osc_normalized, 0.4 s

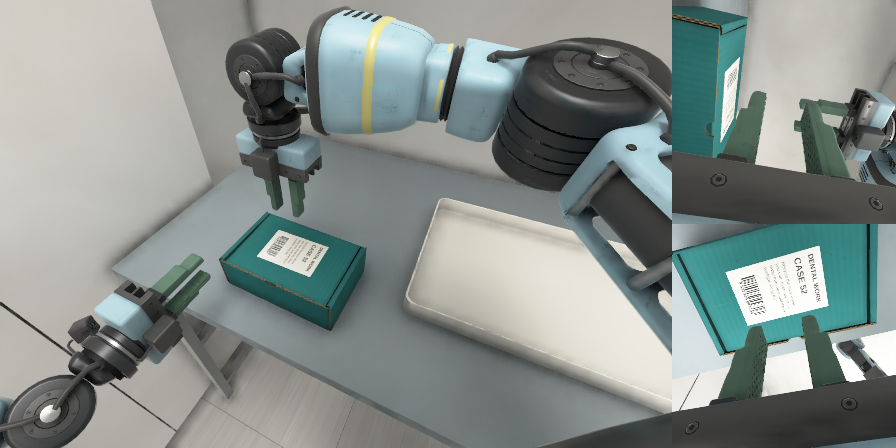R 564 -15 1044, -1 -1 -100, -62 -79 1, 30. L 495 134 994, 81 -59 -1, 0 -1 100, 30. Base. Head -11 44. Camera 171 -16 1366, 71 -14 -69, -20 -98 0

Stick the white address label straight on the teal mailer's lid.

done
